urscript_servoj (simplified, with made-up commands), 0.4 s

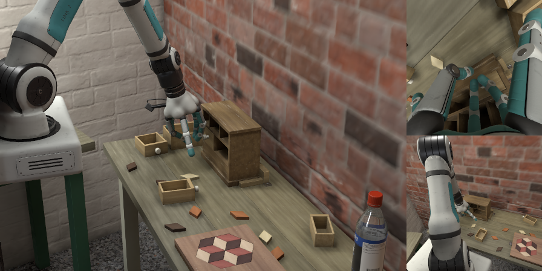R joints -32 32 117 -31 18 60, 527 245 821, 30 0 -95, 95 2 30, 13, tips 0 -15 147, 109 -36 133, 9 12 147, -9 12 146, -113 -36 129. Torso joints 647. Base. Camera 19 -1410 1579, 29 87 -40, 95 -31 0
servoj([-0.5596, 0.5651, 2.0437, -0.5485, 0.3163, 1.0454])
rq_move(233)
set_thumb([0.000, -0.015, 0.147])
set_index([0.109, -0.036, 0.133])
set_middle([0.009, 0.012, 0.147])
set_ring([-0.009, 0.012, 0.146])
set_little([-0.113, -0.036, 0.129])
set_torso([0.647])
set_base([0.000, 0.000, 0.0000])

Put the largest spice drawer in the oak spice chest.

servoj([-0.7109, 0.6726, 1.8002, -0.4399, 0.6111, 1.5610])
rq_move(192)
set_thumb([0.000, -0.029, 0.147])
set_index([0.112, -0.037, 0.130])
set_middle([0.017, 0.023, 0.147])
set_ring([-0.017, 0.023, 0.146])
set_little([-0.113, -0.037, 0.129])
